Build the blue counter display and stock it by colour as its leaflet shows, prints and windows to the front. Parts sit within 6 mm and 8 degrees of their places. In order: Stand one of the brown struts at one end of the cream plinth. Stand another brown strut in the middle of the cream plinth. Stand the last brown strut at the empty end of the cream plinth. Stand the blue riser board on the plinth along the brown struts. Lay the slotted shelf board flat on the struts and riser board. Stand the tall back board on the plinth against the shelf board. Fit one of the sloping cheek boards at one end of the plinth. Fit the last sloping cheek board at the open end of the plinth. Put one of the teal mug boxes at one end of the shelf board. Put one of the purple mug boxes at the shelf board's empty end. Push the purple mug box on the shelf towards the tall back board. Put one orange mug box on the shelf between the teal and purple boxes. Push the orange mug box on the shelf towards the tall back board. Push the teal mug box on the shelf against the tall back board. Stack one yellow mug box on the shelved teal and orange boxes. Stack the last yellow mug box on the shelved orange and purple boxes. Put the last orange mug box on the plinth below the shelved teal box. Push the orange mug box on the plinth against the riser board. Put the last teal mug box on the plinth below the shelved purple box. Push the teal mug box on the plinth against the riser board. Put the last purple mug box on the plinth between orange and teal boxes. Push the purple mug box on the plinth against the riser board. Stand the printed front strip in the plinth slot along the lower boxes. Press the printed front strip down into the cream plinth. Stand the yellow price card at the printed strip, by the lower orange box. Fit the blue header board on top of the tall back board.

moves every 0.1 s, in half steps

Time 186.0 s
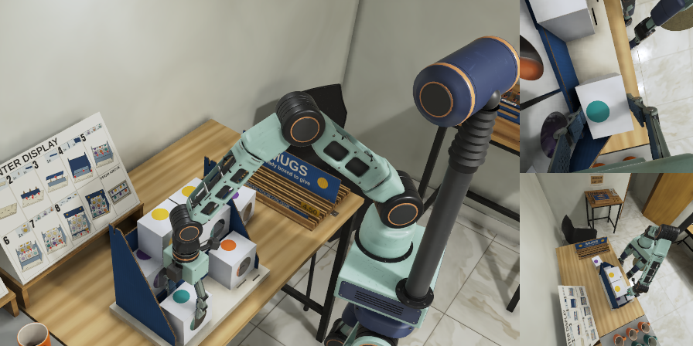C539 R480822507502600501580499441083e536687523

R493506496
R494504497
R497504500
R500506500
R500506500
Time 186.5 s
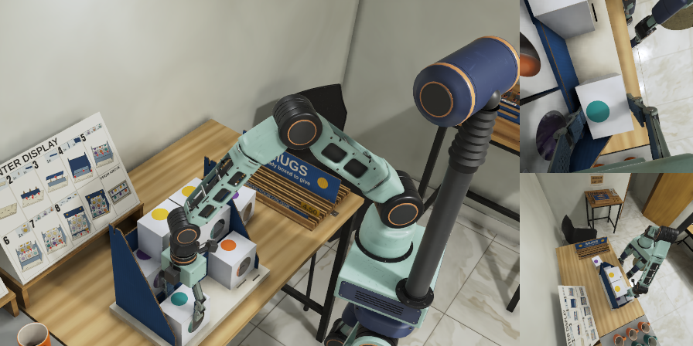C539 R479823507502600501580500441083e535688523

R500498500
hold
hold
hold
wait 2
R500500500500500500508
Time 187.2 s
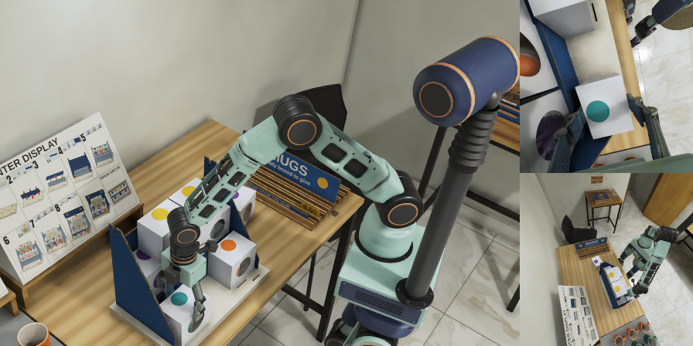C539 R479823507502600501580499441083e535688523

hold
hold
hold
R500498500501500501500
R503488500507500510500
